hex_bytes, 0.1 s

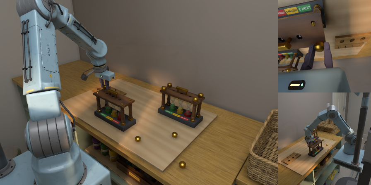R -188 448 967, 7 99 9, -80 0 60, 25. Base. Camera 614, 0 45 89, 100 1 0

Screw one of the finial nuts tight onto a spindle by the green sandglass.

7E180080485A802AD4FFF800800800
